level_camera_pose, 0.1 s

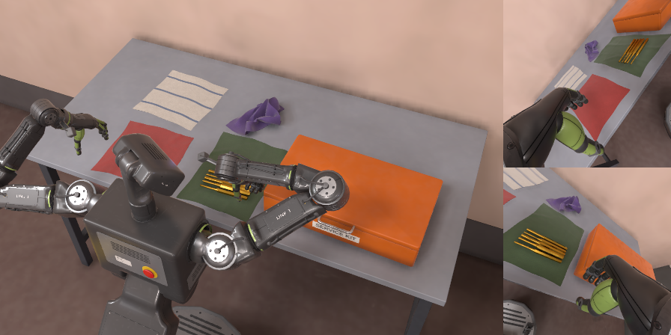R -54 1374 1143, -4 100 -8, 55 9 83, 38, tips 15 21 125, 21 73 126, 4 74 125, -13 73 122, -27 77 109. L -551 1333 1327, 0 100 0, -71 0 -70, 87, tips 15 5 124, 21 -97 126, 4 -99 125, -12 -98 122, -28 -99 105. Base. Camera 1562, -2 74 67, 100 2 0
R486843536496600492555509583038t500500500i500500500m500500500r500500500l500500500 L362833582500600500429500430087t500500500i500500500m500500500r500500500l500500500 B500500500

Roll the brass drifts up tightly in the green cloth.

R485844539497600493552508585030t500504500i500495500m500495500r500496500l500496500 L370835583500600500429500429068t500488500i500511500m500512500r500512500l501510504
